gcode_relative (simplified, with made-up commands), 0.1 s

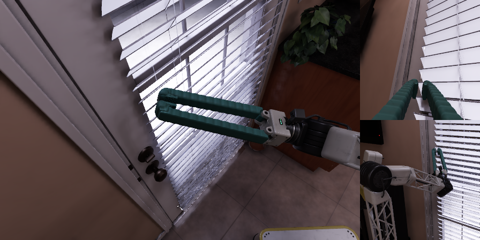R 462 628 1258, 9 93 34, 100 -10 0, 11. Camera 137 563 1630, 59 7 -80, -2 -99 -10

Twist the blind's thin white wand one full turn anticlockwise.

G91 G1 X-0.1 Y0.0 Z0.0 A0.0 B0.0 C0.0 S26.1
